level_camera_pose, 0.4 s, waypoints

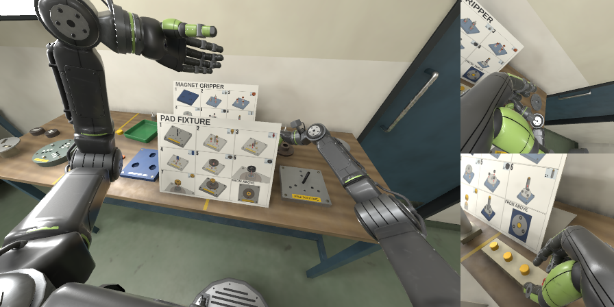R 151 460 518, -66 75 -11, -22 -5 97, 15, tips 15 26 124, 15 68 126, 7 44 74, -10 40 65, -21 39 59. L -32 56 387, 99 7 -8, -4 -42 -91, 96, tips 15 12 123, 21 -106 124, 4 -106 125, -13 -107 122, -28 -104 102. Base. Head 10 44. Camera 1430, 0 69 72, 100 0 0
R538615380434575489478495597015t500500500i500500500m500500500r500500500l500500500 L492514347599507492496458409096t500500500i500500500m500500500r500500500l500500500 B500500500 E500500

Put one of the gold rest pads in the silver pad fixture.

R533617385440579493482495598017t500498500i500501500r500500501l500500501
